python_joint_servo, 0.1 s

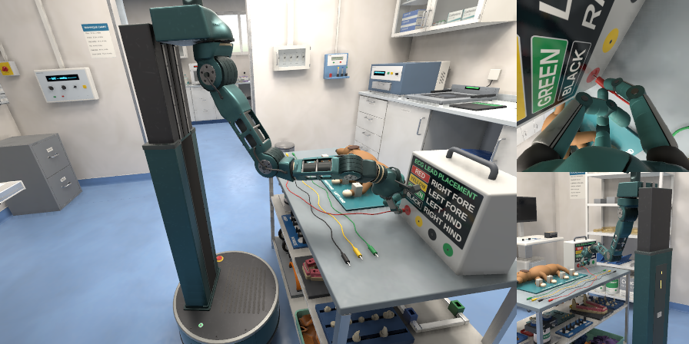R joints 22 25 76 -138 40 -38, 669 -141 62, 52 11 -85, -85 0 -52, 17, tips 0 29 104, 9 5 155, -10 6 155. Torso joints 622. Base. Camera 266 -830 518, -8 91 -42, 100 6 -5
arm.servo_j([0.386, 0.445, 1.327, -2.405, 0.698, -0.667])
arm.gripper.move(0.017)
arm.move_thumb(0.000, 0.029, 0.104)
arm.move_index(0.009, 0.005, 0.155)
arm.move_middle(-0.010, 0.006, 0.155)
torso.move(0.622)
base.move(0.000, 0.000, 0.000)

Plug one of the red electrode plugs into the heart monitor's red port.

arm.servo_j([0.383, 0.453, 1.311, -2.401, 0.691, -0.672])
arm.gripper.move(0.003)
arm.move_index(-0.002, -0.001, 0.149)
arm.move_middle(0.001, 0.000, 0.149)
